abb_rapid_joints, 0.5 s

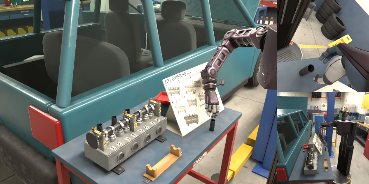R joints 56 71 -102 121 94 -38 -70, 262 -177 902, 1 0 -100, -22 98 0, 38, tips 12 14 104, 20 64 106, 5 65 106, -9 34 55, -18 33 50. Torso joints 791. Base. Camera 435 1074 1559, 15 -90 -41, -98 -17 2
MoveAbsJ [55.7,71.3,-102.1,120.9,94.4,-37.6,-70.0], vmax, fine, tool0;
g_MoveTo 38.0;
Set_thumb [12.2,14.0,104.4];
Set_index [20.1,64.4,105.8];
Set_middle [4.9,64.8,105.5];
Set_ring [-8.6,33.9,55.4];
Set_little [-18.1,32.8,49.8];
Set_torso [790.9];
Set_base [0.0,0.0,0.0];

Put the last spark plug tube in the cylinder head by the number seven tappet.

MoveAbsJ [54.2,71.0,-102.9,120.0,94.1,-37.4,-72.5], vmax, fine, tool0;
g_MoveTo 37.7;
Set_thumb [12.3,14.1,104.4];
Set_middle [4.9,65.7,105.5];
Set_little [-17.4,32.9,49.1];
